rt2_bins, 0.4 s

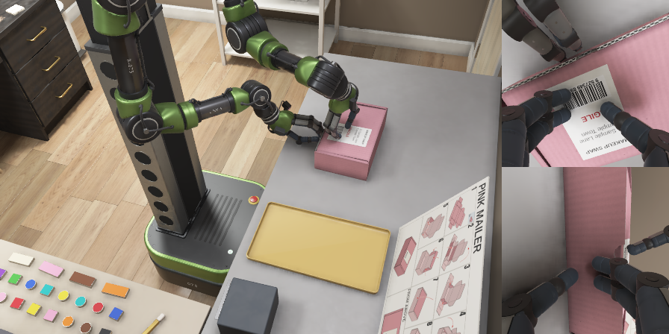R 451 22 39, 91 16 -38, 37 6 93, 15, tips 0 -16 145, 12 16 147, -12 16 146. L 526 17 90, 1 0 -100, 52 86 1, 31, tips 0 25 145, 12 -24 147, -12 -23 146. Base. Camera 715 -1003 1096, -29 60 -75, 93 35 -9

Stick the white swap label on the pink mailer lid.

0 128 128 128 128 128 128 223 128 128 128 128 128 128 128 128 128 120 129 134 128 129 127 191 128 128 128 128 128 128 128 127 128 128 128 128
